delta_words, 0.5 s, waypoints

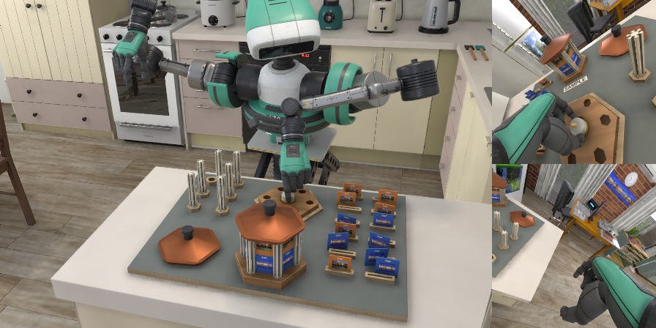R -337 431 1361, 0 100 1, -43 1 -90, 40, tips 15 9 124, 15 85 125, 6 44 74, -10 40 66, -22 39 60. L 91 663 1073, 2 100 0, 3 0 100, 17, tips 15 -24 124, 15 -68 126, 6 -45 64, -10 -41 58, -22 -41 52. Base. Camera 718, -1 47 88, 100 3 0

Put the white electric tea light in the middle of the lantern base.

R right 57 down 17 near 40 cw 2 close 19t500514499i501485499m500500500r500500500l500500500 L down 1 open 2t500501500i500498500m500500500r500500500l500500500 B500500500
